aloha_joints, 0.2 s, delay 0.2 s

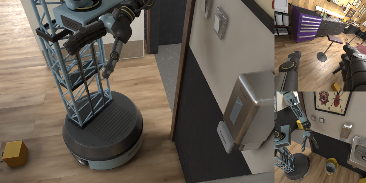R joints -7 18 -15 146 -86 63 -130, 409 -301 1228, -4 -92 -39, -94 -10 34, 125, tips 0 -72 184, 30 76 184, 0 76 184, -30 76 184. Torso joints 658. Camera 912 -696 1714, -43 54 -72, 80 60 -3
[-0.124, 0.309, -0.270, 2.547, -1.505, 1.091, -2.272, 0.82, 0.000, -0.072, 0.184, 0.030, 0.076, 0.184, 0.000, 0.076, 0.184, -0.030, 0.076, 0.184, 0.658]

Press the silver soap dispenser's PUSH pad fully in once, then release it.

[-0.124, 0.309, -0.270, 2.547, -1.505, 1.091, -2.272, 0.00, 0.000, 0.043, 0.161, 0.030, 0.014, 0.189, 0.000, 0.016, 0.189, -0.030, 0.014, 0.189, 0.658]
